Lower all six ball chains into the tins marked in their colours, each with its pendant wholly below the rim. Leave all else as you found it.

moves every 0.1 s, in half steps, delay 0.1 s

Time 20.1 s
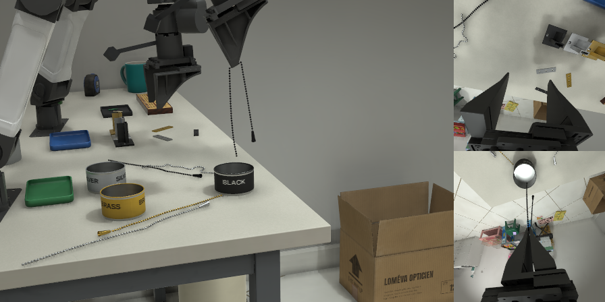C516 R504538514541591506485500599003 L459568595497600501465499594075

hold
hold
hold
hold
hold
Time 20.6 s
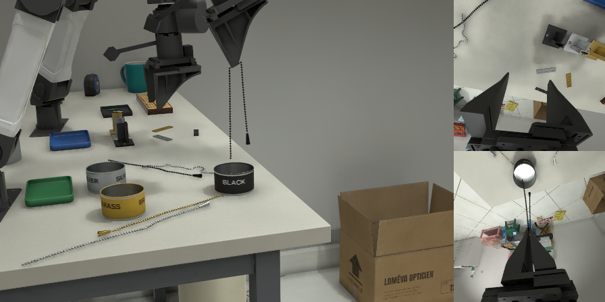C516 R504538514541591506485500599003 L459568595497600501465499594075

hold
hold
hold
hold
hold
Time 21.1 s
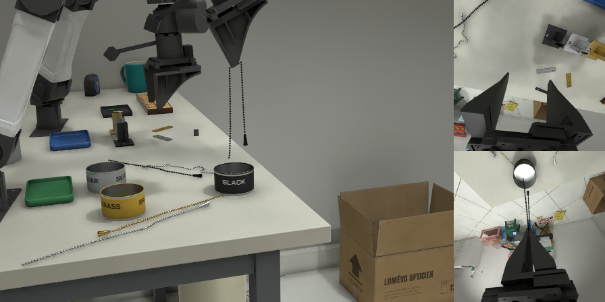C516 R504538514541591506485500599003 L459568595497600501465499594075

hold
hold
R505514506498500502500
R504524504499500506500
R504546504497500512500
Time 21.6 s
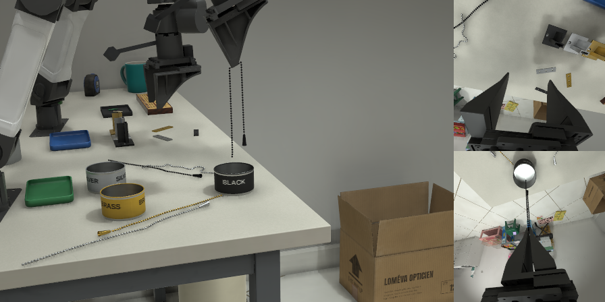C516 R504538514541591506485500599003 L459568595497600501465499594075

R502574502498500518500
R500608502497500528500
R500636502496500537500
R502648502496500539500
R502652500496500539500
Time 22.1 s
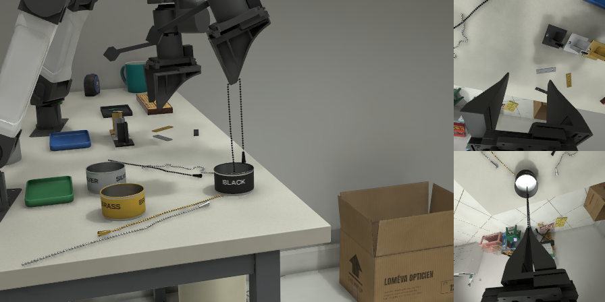C516 R503548513532595505485500599003 L459568595497600501465499594075

R500650498496498539500
R498644498498498536500
R498632498498498534500
R496616496499498530500
R494592497499498524500
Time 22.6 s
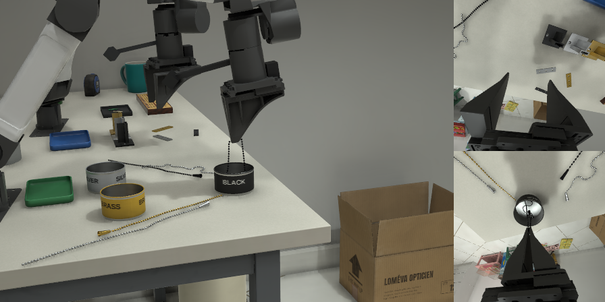C516 R503573513509600502485500599003 L459568595497600501465499594075

R496566496500498516500
R500540496
hold
R502520498502500504500
hold
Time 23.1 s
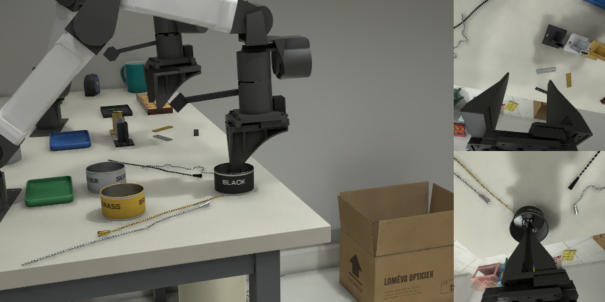C516 R502583513499600501484499599003 L459568595497600501465499594075

hold
R500518496500500504516
R500518496
hold
hold
R500516496
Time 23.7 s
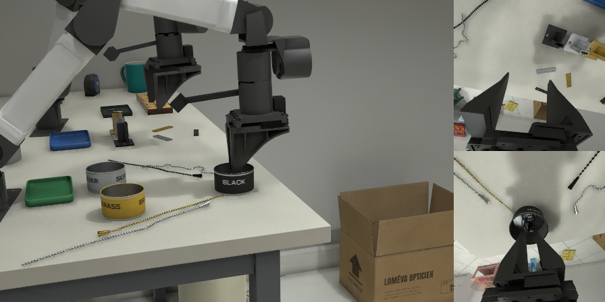C516 R502583513499600501484499599019 L459568595497600501465499594075

R500504496502500502500
R500488496502498498500
R495464489502496496500
R484442480503490492500
R463434462503478492500
R441434440503468492500
R421450422504454496500
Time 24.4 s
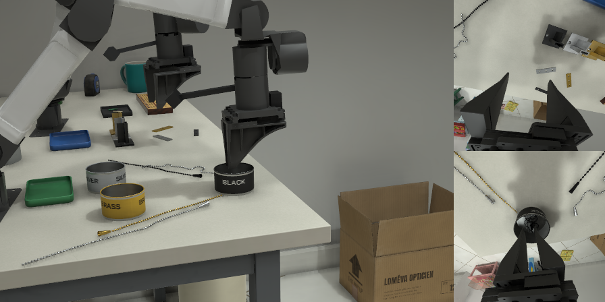C516 R499580511500600501480499598019 L459568595497600501465499594075

R411472409502444500500
R409494404502438502500
R413508405502434502500
R426522416504438500500
R446532432504446496500
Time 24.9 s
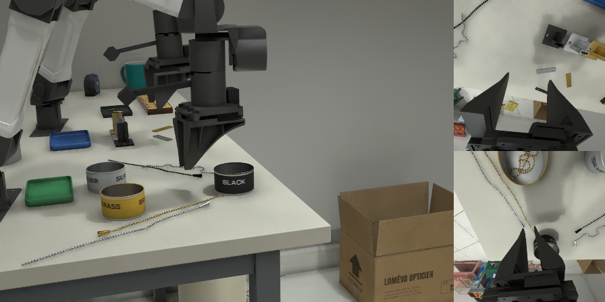C516 R480577495495600501455496589019 L459568595497600501465499594075

R472534453503458494500
R495530470
R508518483
R515506490
R511500495
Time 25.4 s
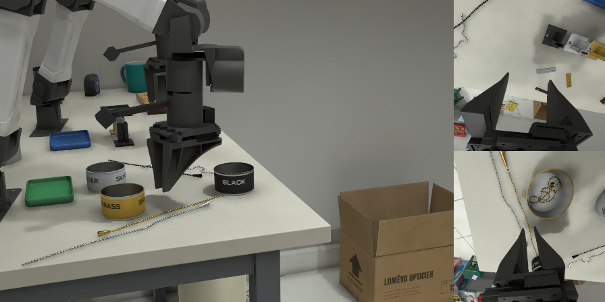C516 R474583487494600502438495578019 L459568595497600501465499594075

hold
R502498498
R500510498
R500524498
R500536498501500494500
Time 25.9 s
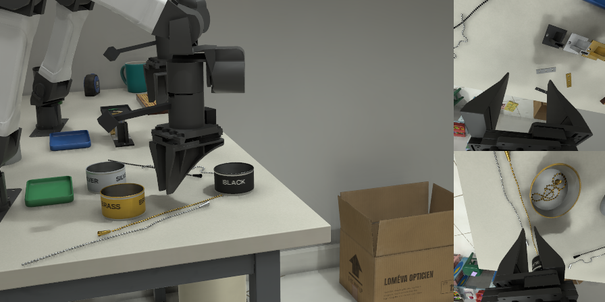C516 R475584487495600501437496577019 L459568595497600501465499594075

R502546500
R504546500
R506544499
R508540499
R506540499
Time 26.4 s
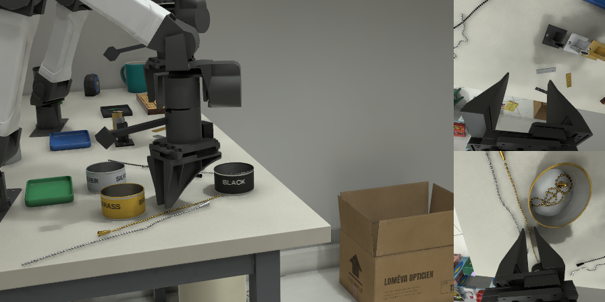C516 R474590487497600501437497577019 L459568595497600501465499594075

R504540498
R502540498
R500534498
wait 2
R498534498502500502487
hold
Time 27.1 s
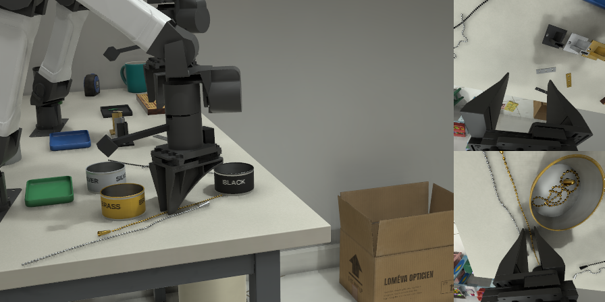C516 R475592487499600501437498577019 L459568595497600501465499594075

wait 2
R503528494
R503518494498500498500
R505496493498500496500
R505466493497500492500
R507428491496500486500
R507384491496500482500
R509346491493500477500
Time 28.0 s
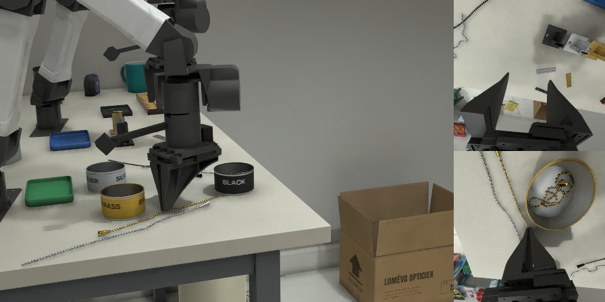C516 R474588488499600502437498578003 L459568595497600501465499594075

R511326491493500475500
R495328493494500479500
R475338495494502485500
R457356497495508491500
R445376498497512494500
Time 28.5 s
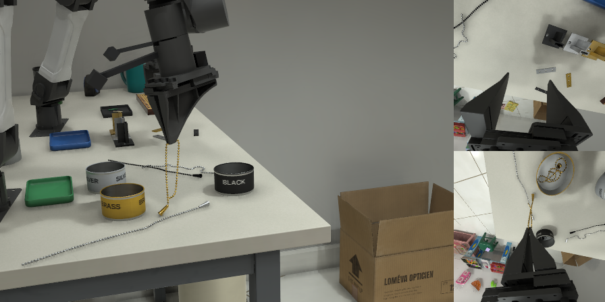C516 R478561487517599500438511577003 L459568595497600501465499594075

R434402500500518496500
R424432501502524500500
R418456501502528502500
R420474501502532502500
R426488500502532502500
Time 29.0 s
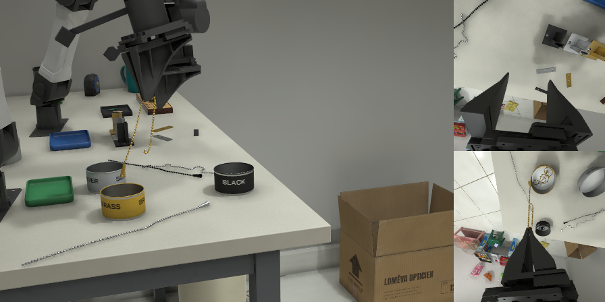C516 R469546488522598499445513583003 L459568595497600501465499594075

R432498500503530506500
R443502498503524506500
R459502497502520504500
R469502495
hold
